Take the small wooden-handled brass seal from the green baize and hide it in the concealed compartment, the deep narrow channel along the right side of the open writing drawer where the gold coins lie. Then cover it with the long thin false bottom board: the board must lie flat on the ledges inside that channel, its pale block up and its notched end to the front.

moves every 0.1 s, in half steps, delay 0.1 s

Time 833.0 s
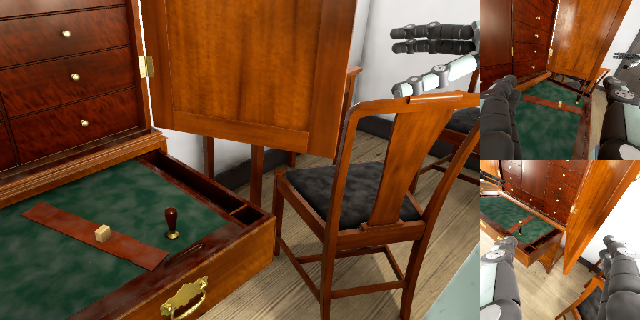C529 R575548425410529533527478594152t500408677i515590678m485590678e632452355 L403563351541507591588470463152t500592677i515409678m485409678e437506252

hold
R496502498501498498500t500504500i500497500m500497500
R491504495502496496500t500507500i500493500m500493500
R489504494502498496500t500510500i500490500m500490500
Rt500510500i500490500m500490500
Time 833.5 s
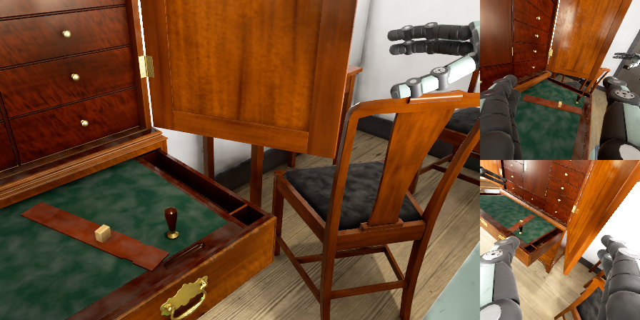C529 R573549424410530532525476594148t500414677i515584679m485584679e632452355 L403563351541507591588470463152t500592677i515409678m485409678e437506252

Rt500509499i500490499m500490499
Rt500507499i500490499m500490499
Rt500506500i500490500m500490500
Rt500506500i500490500m500490500
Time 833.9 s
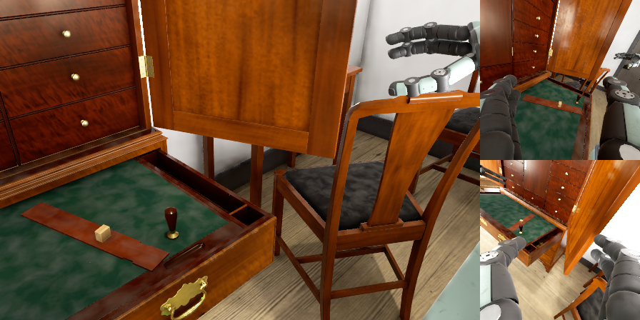C529 R573549424410531532525476594123t500425676i515571678m485571678e632452355 L403563351541507591588470463152t500592677i515409678m485409678e437506252

Rt500507500i500489500m500489500
Rt500508500i500488500m500488500
Rt500508500i500488500m500488500
Rt500508500i500489500m500489500
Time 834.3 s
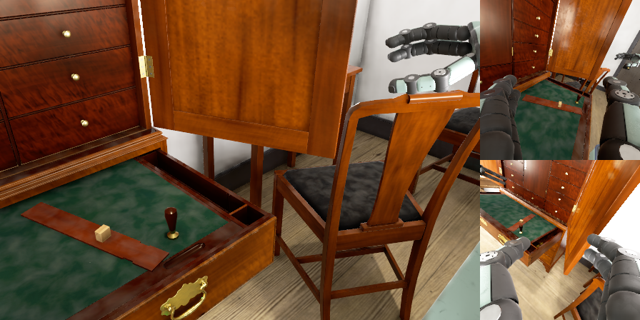C529 R573549424410531532525476594101t500434677i515558678m485558678e632452355 L403563351541507591588470463152t500592677i515409678m485409678e437506252

Rt500508500i500495500m500495500
Rt500509500i500496500m500496500
Rt500509500
Rt500498500
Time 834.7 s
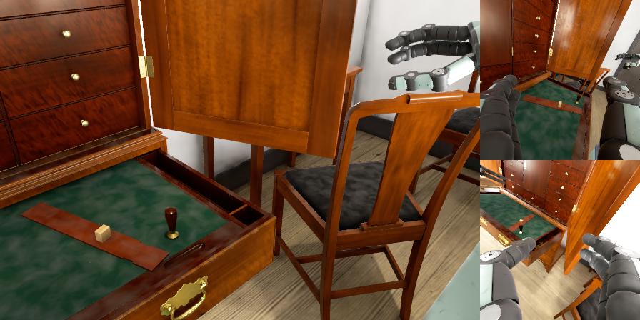C529 R573549424410531532525476594083t500444677i515550678m485550678e632452355 L403563351541507591588470463152t500592677i515409678m485409678e437506252

Rt500502500i500495500m500495500
R501500498500498500500t500502500i500499500m500499500
R499498497498496499500t500505500
R495498493496494498500t500501500i500501500m500501500
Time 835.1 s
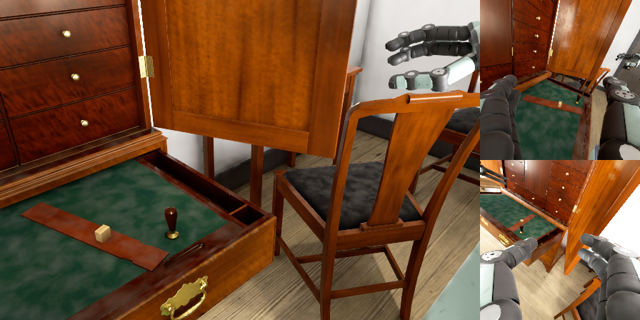C529 R573549424410531532525476594078t500446677i515547678m485547678e632452355 L403563351541507591588470463152t500592677i515409678m485409678e437506252

R487498486496488495500t500504500i500497500m500497500
R479498480493484492500t500502500i500501500m500501500
R467502473492478489500
R452510467494474485500
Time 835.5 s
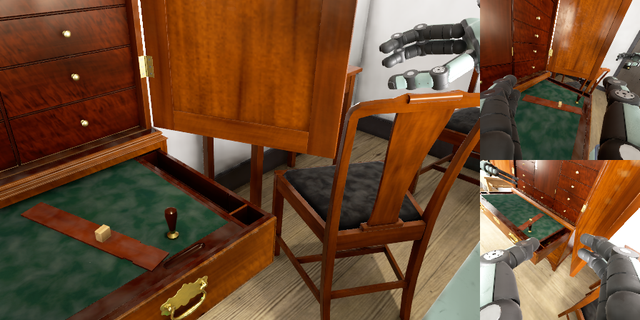C529 R570548420409536521514479597074t500450677i515547678m485547678e631452353 L403563351541507591588470463152t500592677i515409678m485409678e437506252

R435520464499472481500
R425526466503472479500
R417532468508474477500
R412536470513478475500
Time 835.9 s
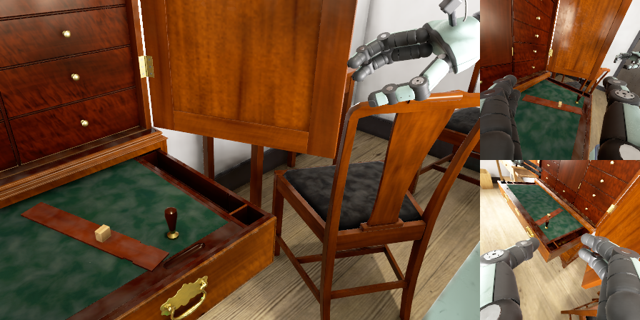C529 R555554412413549502491479597076t500450677i515548678m485548678e630452354 L403563351541507591588470463152t500592677i515409678m485409678e437506252

R411540472515480476500
R412542473517482477500
R414544478520484477500
R418542480520486479500
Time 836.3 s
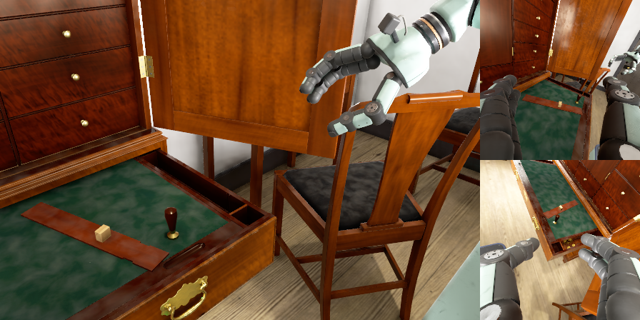C529 R536563406423564496471471591076t500450677i515548678m485548678e630453362 L403563351541507591588470463152t500592677i515409678m485409678e437506252

R432534483519490483500
R448528487515492485500
R456524489513494489500
R456522492512494491500
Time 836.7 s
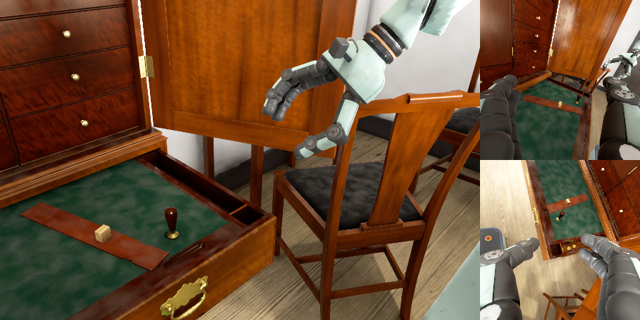C529 R522571403432573498460465585076t500450677i515548678m485548678e627457375 L403563351541507591588470463152t500592677i515409678m485409678e437506252

R464518494511496492500
R473512495507496495500
R481510494507498495500
R481512497507498495500
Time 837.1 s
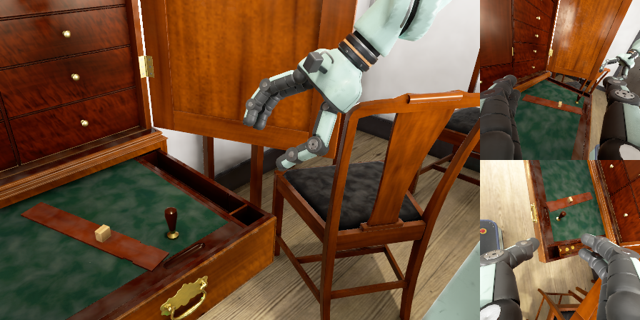C529 R515574402435576501456461581076t500450677i515548678m485548678e621459382 L403563351541507591588470463152t500592677i515409678m485409678e437506252

R480512496506496494500
R480512496505496496500
R480512496506498497500
R480512496507498495500
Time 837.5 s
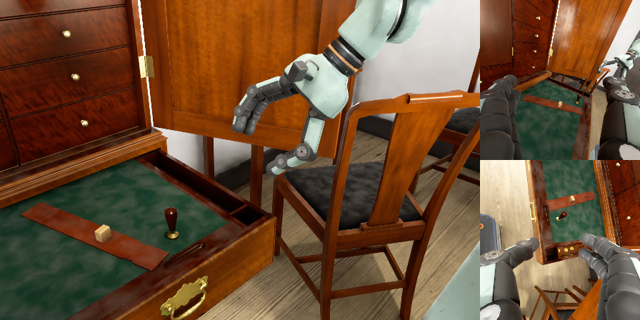C529 R511577401438578503452459578076t500450677i515548678m485548678e614459383 L403563351541507591588470463152t500592677i515409678m485409678e437506252

R478512495507498495500
R475514495508496493500
R475516495508496493500
R473514495508498493500
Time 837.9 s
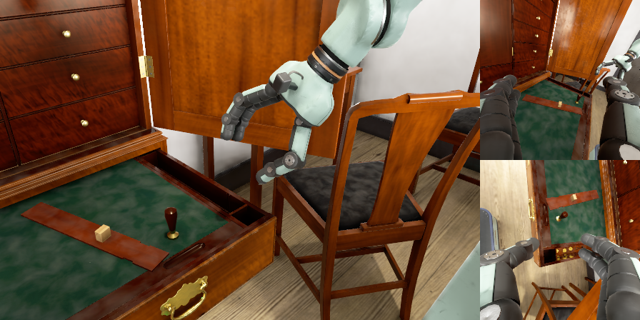C529 R506580400441581506449457575076t500450677i515548678m485548678e605458381 L403563351541507591588470463152t500592677i515409678m485409678e437506252

R473514495507498495500
R475514495507496495500
R475516495508496493500
R467520493511496492500
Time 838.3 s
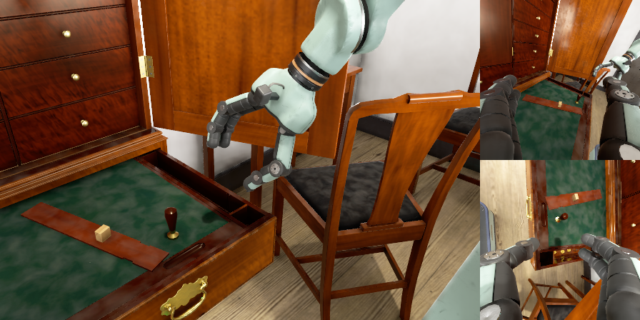C529 R500583399445583509445456570076t500450677i515548678m485548678e595458378 L403563351541507591588470463152t500592677i515409678m485409678e437506252

R459524491514496492500
R454526493515494490500
R450528491516494488500
R444532490518494487500
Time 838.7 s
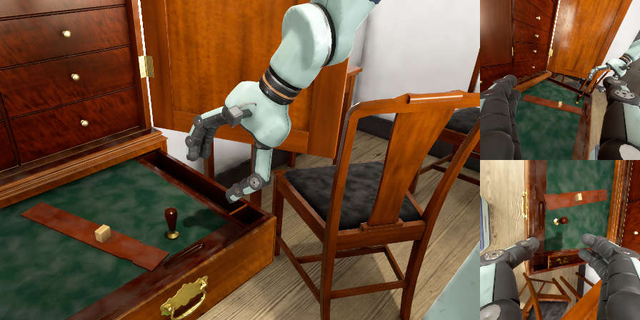C529 R491589397451586515438453564076t500450677i515548678m485548678e579459370 L403563351541507591588470463152t500592677i515409678m485409678e437506252

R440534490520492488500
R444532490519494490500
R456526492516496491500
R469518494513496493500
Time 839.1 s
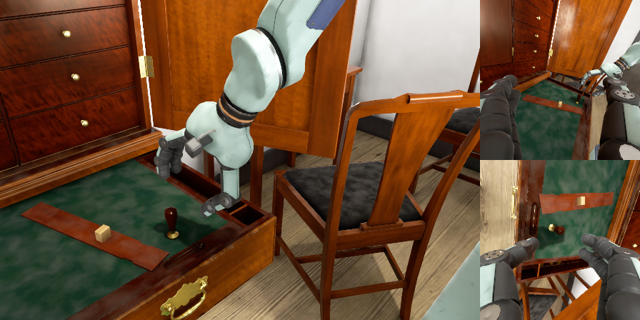C529 R480595396457587523432451555076t500450677i515548678m485548678e558464354 L403563351541507591588470463152t500592677i515409678m485409678e437506252

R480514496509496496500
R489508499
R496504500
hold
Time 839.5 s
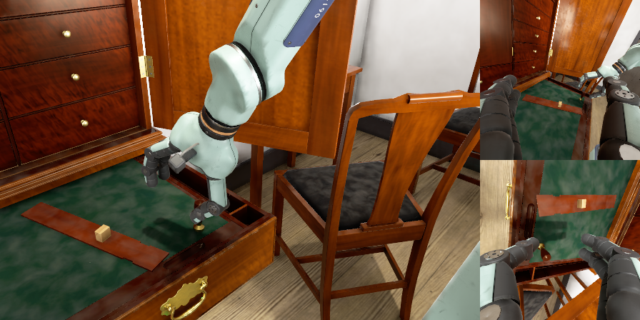C529 R475598395459587528429450550076t500450677i515548678m485548678e549468346 L403563351541507591588470463152t500592677i515409678m485409678e437506252

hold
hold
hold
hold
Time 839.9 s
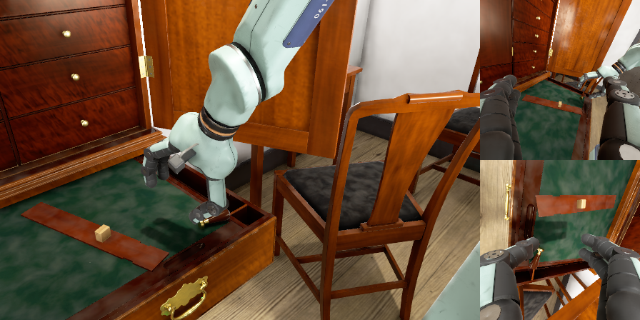C529 R474598395459587528429450550076t500450677i515548678m485548678e549468346 L403563351541507591588470463152t500592677i515409678m485409678e437506252

hold
R502500501498504499500t500499500i500502500m500502500
R504500502496510498500t500495500i500505500m500505500
R504502502496520500500t500493500i500507500m500507500
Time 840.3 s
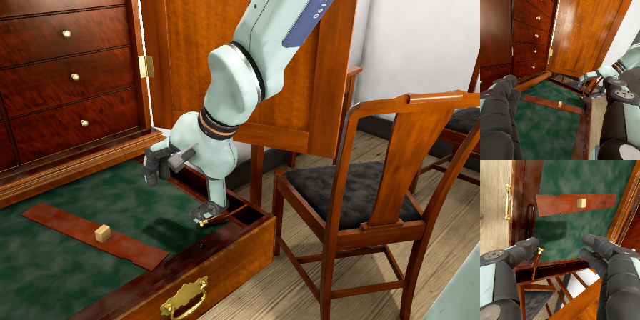C529 R475598395460587528430451552077t500450677i515549678m485549678e549468345 L403563351541507591588470463152t500592677i515409678m485409678e437506252

R506502506493528501500
R510504508488538500500
R512506511486546501500e474520456
R510504510486548501500
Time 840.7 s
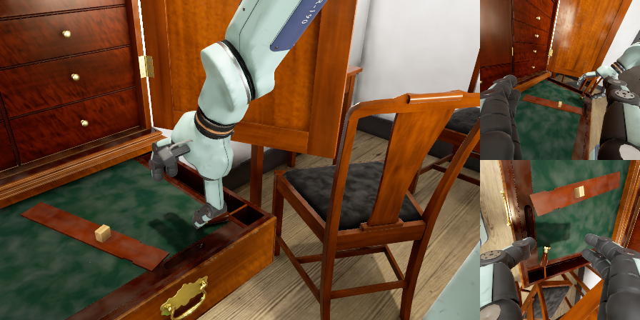C529 R477599397467589531445455570089t500443677i515555678m485555678e545471337 L403563351541507591588470463152t500592677i515409678m485409678e437506252

R512504511484550500500
R512506511484550500500
R512506511484550500500
R512506511487550499500
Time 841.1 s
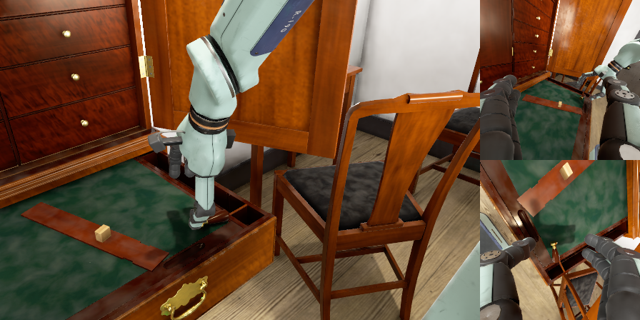C529 R479600399478593530476465591089t500443677i515555678m485555678e539476328 L403563351541507591588470463152t500592677i515409678m485409678e437506252

R513506514487550499500
R513506514484550500500
R513504514484550500500
R513504514484550500500
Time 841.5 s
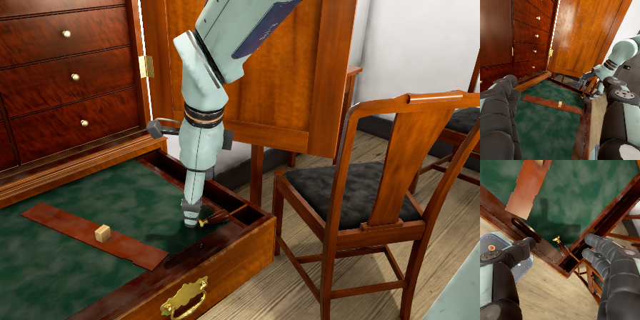C529 R482602402489596525513476596089t500443677i515555678m485555678e533484324 L403563351541507591588470463152t500592677i515409678m485409678e437506252

R514506512484550500500
R513506514486550501500
R513506514486550501500
R514506512484548500500
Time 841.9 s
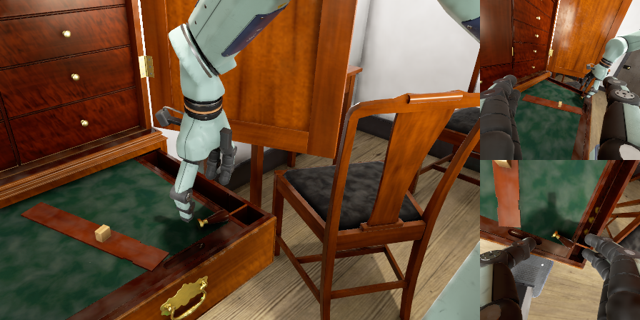C529 R485603404496598517549487586089t500443677i515555678m485555678e528490325 L403563351541507591588470463152t500592677i515409678m485409678e437506252

R511506513484548500500e482524524
R513504514486544501500e483524523
R510504510488538500500e488516523
R511504508490532501500e492510523
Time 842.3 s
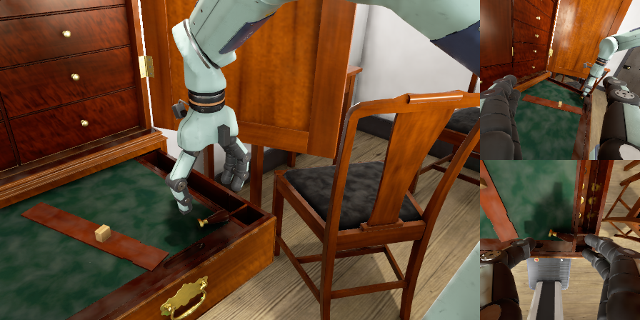C529 R488604406500600506576496565089t500443677i515555678m485555678e524495330 L403563351541507591588470463152t500592677i515409678m485409678e437506252

R508504507491526500500
R506502506493520501500
R503500504496514500500
R504500502
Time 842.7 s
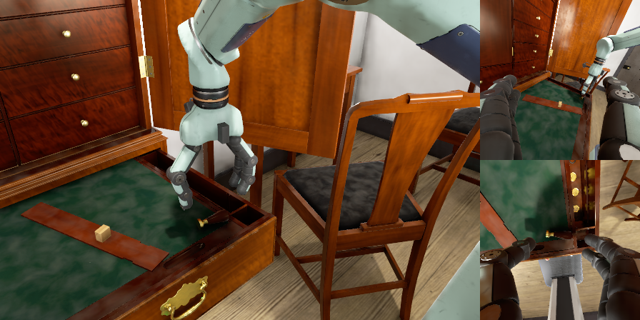C529 R489605408500600501586500552089t500443677i515555678m485555678e523497334 L403563351541507591588470463152t500592677i515409678m485409678e437506252

R502502501500502500500
hold
hold
hold
R500506500
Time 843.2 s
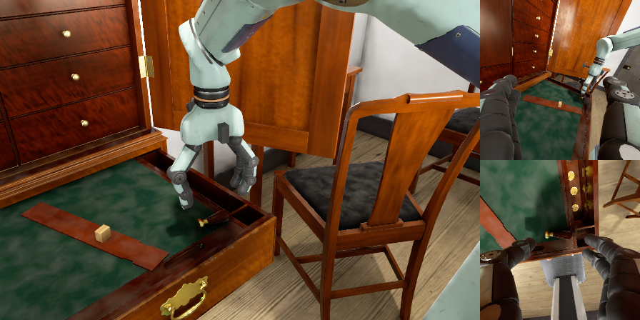C529 R490605408500600500587500549089t500443677i515555678m485555678e523497335 L403563351541507591588470463152t500592677i515409678m485409678e437506252

R498516499
R496530498500498500500
R496542500500496500500
R497544501
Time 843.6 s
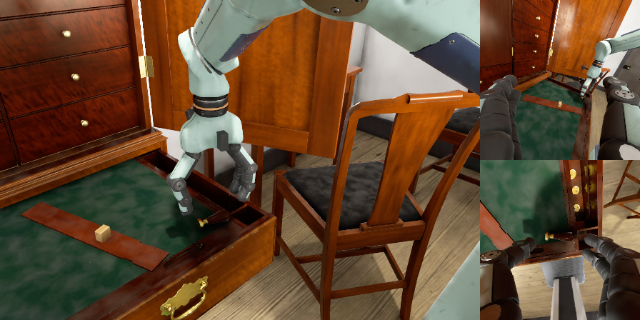C529 R489610408500600500587500550089t500443677i515555678m485555678e521499335 L403563351541507591588470463152t500592677i515409678m485409678e437506252

R498540499
R501532498
R500524500
R502516501
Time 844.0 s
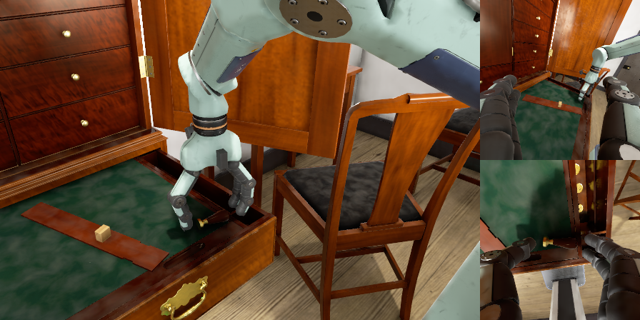C529 R489617407500600500586500550089t500443677i515555678m485555678e519504337 L403563351541507591588470463152t500592677i515409678m485409678e437506252

R500510500
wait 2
R500500500
hold
Rt500502500i500498500m500498500
Rt500505500i500495500m500495500
hold
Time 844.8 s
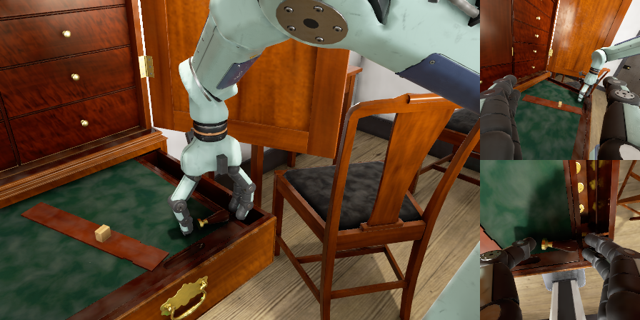C529 R489620408500600500586500550089t500443677i515555678m485555678e518505337 L403563351541507591588470463152t500592677i515409678m485409678e437506252

Rt500505500i500495500m500495500
Rt500505500i500495500m500495500
Rt500505500i500495500m500495500
Rt500505500i500495500m500495500
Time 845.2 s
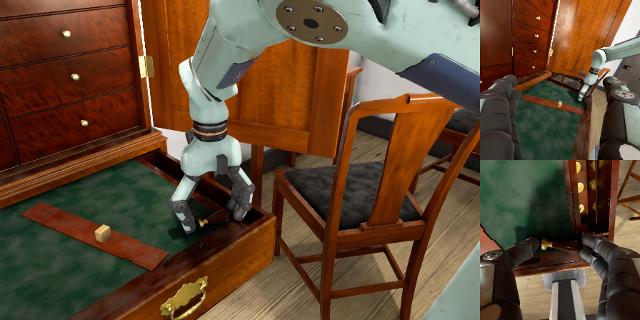C529 R489620408500600500586500550079t500449677i515550678m485550678e518505337 L403563351541507591588470463152t500592677i515409678m485409678e437506252

Rt500505500i500495500m500495500
Rt500505500i500495500m500495500
Rt500505500i500495500m500495500
Rt500505500i500495500m500495500
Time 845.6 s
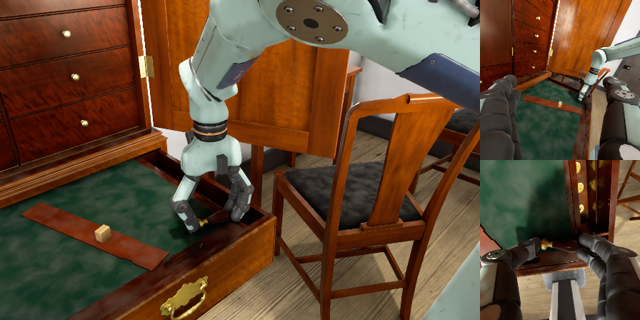C529 R489620408500600500586500550067t500455677i515544678m485544678e518505337 L403563351541507591588470463152t500592677i515409678m485409678e437506252

Rt500505500i500495500m500495500
Rt500501500i500499500m500495500
Rt500502500i500499500m500499500
Rt500506498i500496499m500497499
Rt500510498i500493499m500495499
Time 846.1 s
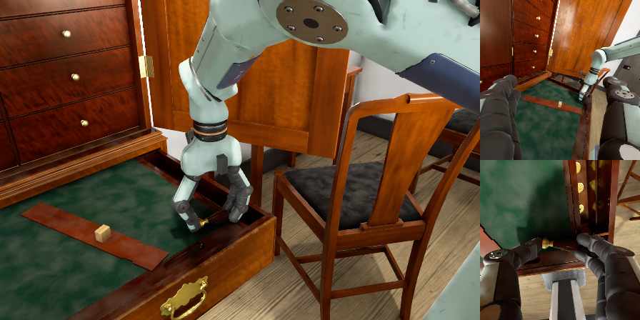C529 R489620408500600500586500550059t500458677i515540678m485539678e518505337 L403563351541507591588470463152t500592677i515409678m485409678e437506252

Rt500510498m500494499
Ri500492499m500493499
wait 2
R500490500
R500478500
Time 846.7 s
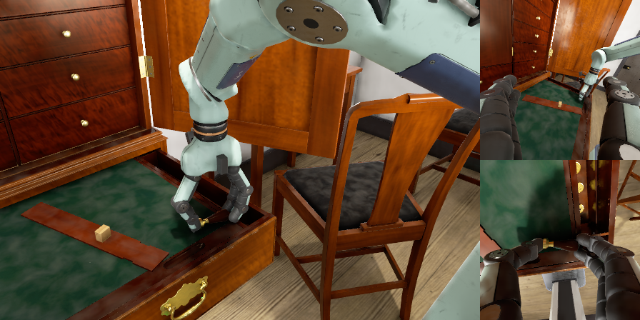C529 R489620408500600500586500550056t500460676i515539678m485539678e518505337 L403563351541507591588470463152t500592677i515409678m485409678e437506252

R500460500
R501446503500496500500
R500450509505486498500e513478489
R496466516510476499500e508488486
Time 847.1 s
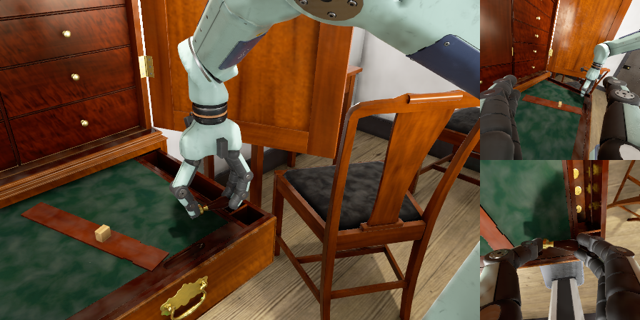C529 R489610408500600501585500552056t500460676i515539678m485539678e521500336 L403563351541507591588470463152t500592677i515409678m485409678e437506252

R494482519513468498500
R495494522515466497500
R496500520515466497500
R496500520514466499500
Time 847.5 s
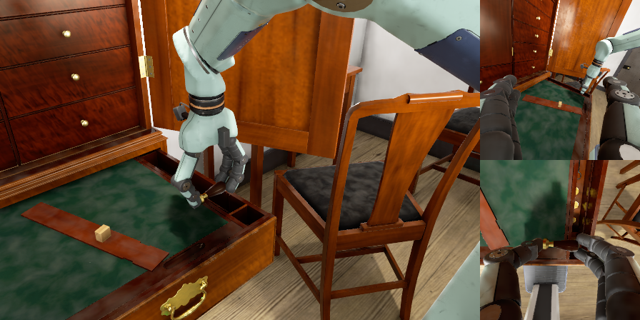C529 R488607413500599511570492571056t500460676i515539678m485539678e522498334 L403563351541507591588470463152t500592677i515409678m485409678e437506252

R496500520514468499500
R496500520514468499500
R496500520514466499500
R496500520514466499500
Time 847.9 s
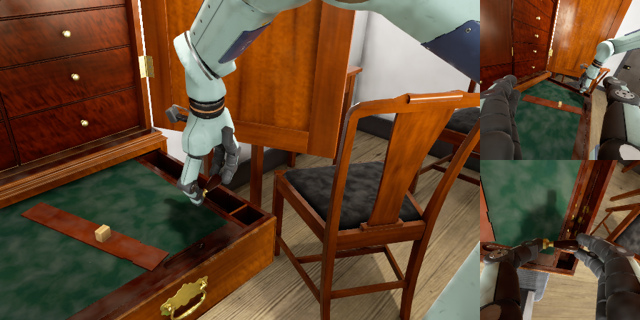C529 R487607418497598521550483585056t500460676i515539678m485539678e523497333 L403563351541507591588470463152t500592677i515409678m485409678e437506252

R496500520514468499500
R496500520515468497500
R496500520515466497500
R495500522514466499500
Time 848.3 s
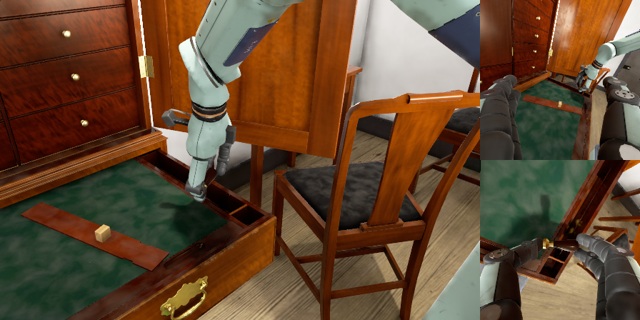C529 R485607422493595530527473592056t500460676i515539678m485539678e525494334 L403563351541507591588470463152t500592677i515409678m485409678e437506252

R496500523514466499500
R497500521514466499500
R498500520514468499500
R497500521514468499500
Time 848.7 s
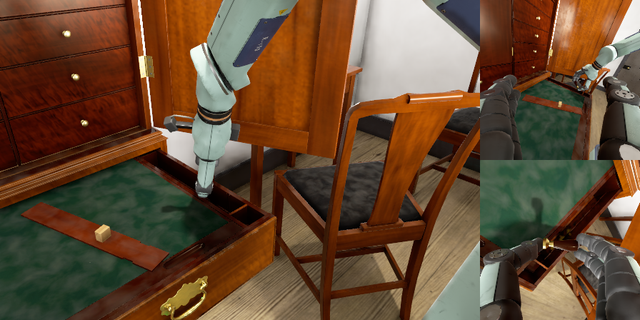C529 R484608427485592537503462593056t500460676i515539678m485539678e528489339 L403563351541507591588470463152t500592677i515409678m485409678e437506252

R496500523513466498500
R496500523513466498500
R496500523514466499500
R497500521514466499500
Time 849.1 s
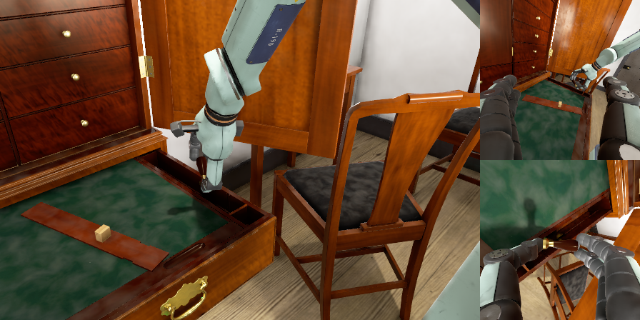C529 R483608432477588542479453586056t500460676i515539678m485539678e533484349 L403563351541507591588470463152t500592677i515409678m485409678e437506252

R497500521514468499500
R497500521514468499500
R496500520512470500500
R497498519510472499500
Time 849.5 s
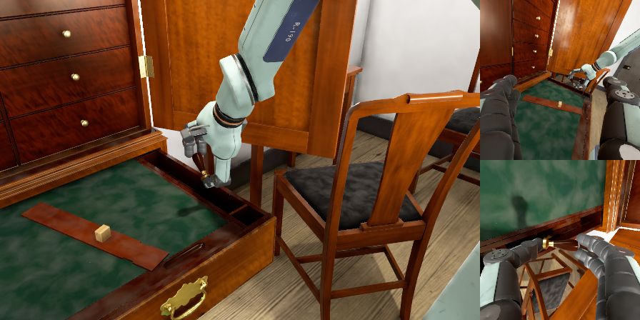C529 R482608437467583544458445572056t500460676i515539678m485539678e540480362 L403563351541507591588470463152t500592677i515409678m485409678e437506252

R499498515509476500500
R498498512509480500500
R500500509504486500500
R499500506503490499500
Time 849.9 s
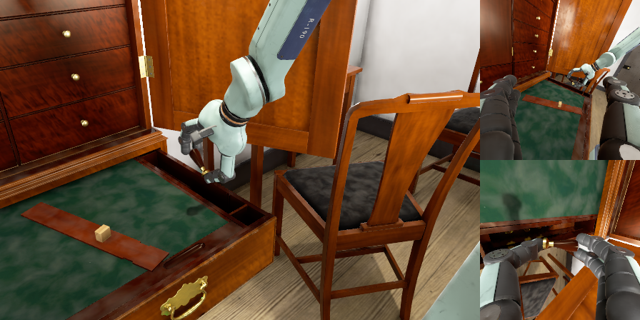C529 R481607440460580544447441560056t500460676i515539678m485539678e546479373 L403563351541507591588470463152t500592677i515409678m485409678e437506252

R500500504
R501500503502498501500
hold
hold
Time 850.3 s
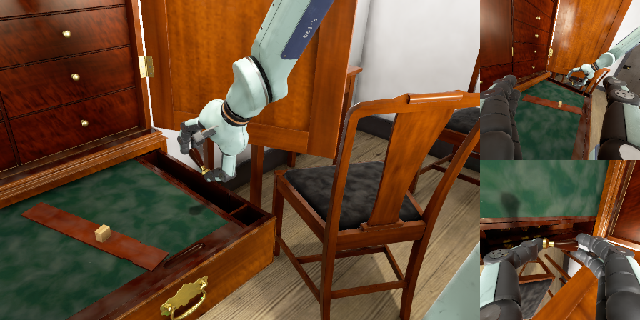C529 R481607441459580544445440558056t500460676i515539678m485539678e548479376 L403563351541507591588470463152t500592677i515409678m485409678e437506252

hold
R500508500
R500518500
R500536500
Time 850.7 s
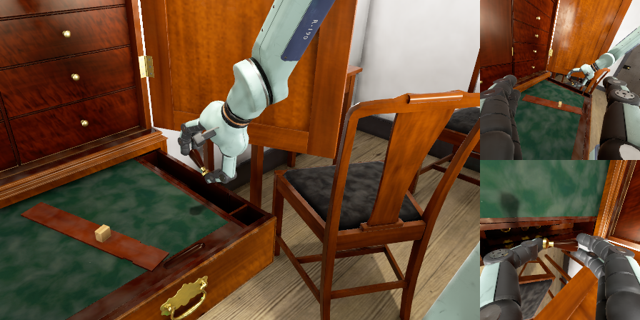C529 R481609441459580544445440558056t500460676i515539678m485539678e548480377 L403563351541507591588470463152t500592677i515409678m485409678e437506252

R500550500
R502556501
R502554501e490536535
R500550500
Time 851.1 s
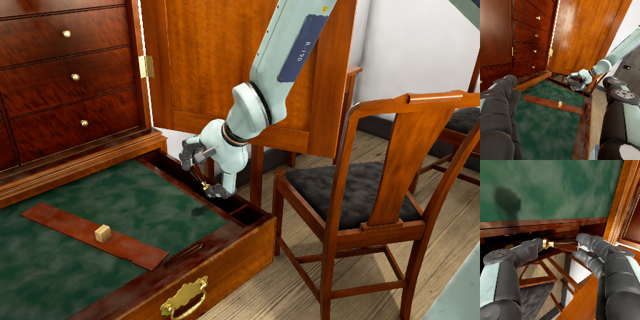C529 R481618441459580544445440558056t500460676i515539678m485539678e545486382 L403563351541507591588470463152t500592677i515409678m485409678e437506252

R500548500
R500546500
R501546498
R503544499
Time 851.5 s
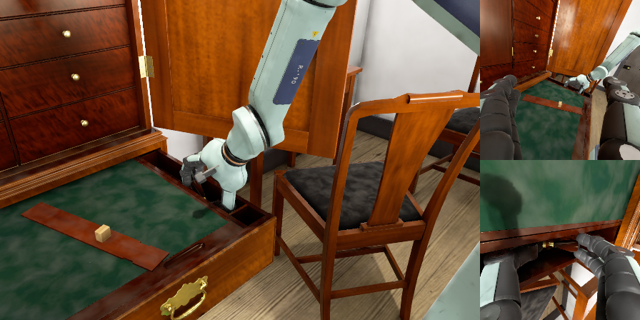C529 R481630441459580544445440558056t500460676i515539678m485539678e542494387 L403563351541507591588470463152t500592677i515409678m485409678e437506252

R500540500
R500532500
R500524500
R501516498
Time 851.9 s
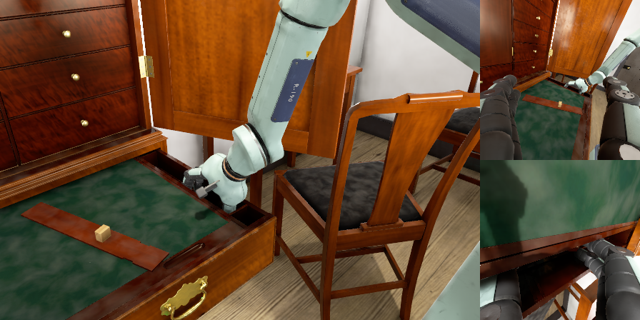C529 R481638441459580544445440558056t500460676i515539678m485539678e539500391 L403563351541507591588470463152t500592677i515409678m485409678e437506252

R500510500
hold
R500502500
hold
